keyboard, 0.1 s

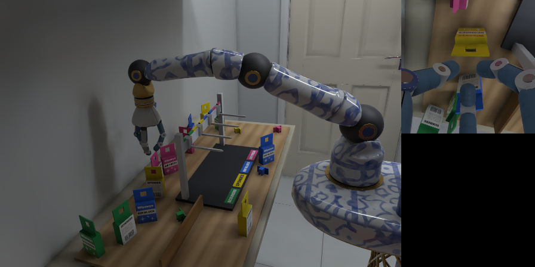R -200 475 930, -4 100 1, 81 3 -58, 21, tips 0 -19 147, 16 9 147, -16 9 147. Base. Camera 673, -3 42 91, 100 7 0

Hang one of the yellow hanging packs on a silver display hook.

> f10 l1
